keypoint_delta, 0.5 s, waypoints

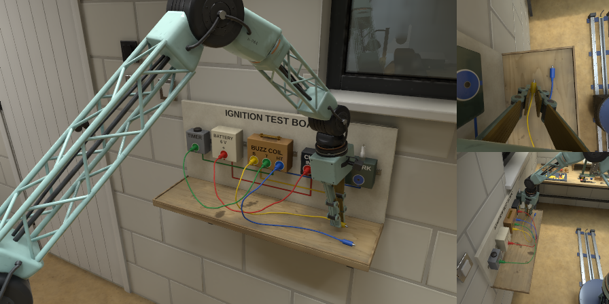R 319 660 989, 16 99 4, -66 14 -74, 13. Camera 706, -1 39 92, 100 3 0

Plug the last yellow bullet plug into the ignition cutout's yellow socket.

R485448503470503504506498513
